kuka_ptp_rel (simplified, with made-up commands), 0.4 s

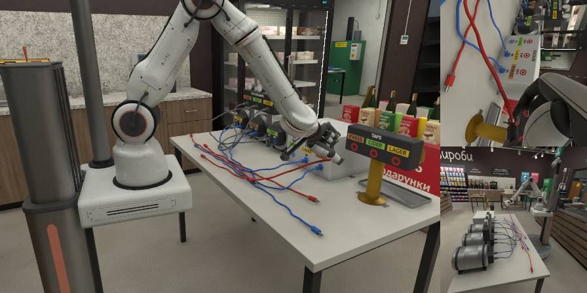R joints 13 26 119 -54 -44 -16, 722 -33 983, 74 -23 -63, 30 95 0, 2, tips 24 50 154, 26 82 157, 9 64 89, -14 61 79, -32 60 72. Torso joints 591. Base. Camera 40 -839 1362, 28 91 -32, 95 -30 -1

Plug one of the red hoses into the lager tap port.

PTP_REL {A1 9.29, A2 9.76, A3 -22.74, A4 -27.27, A5 -18.53, A6 25.10}
GRIP(0.3)
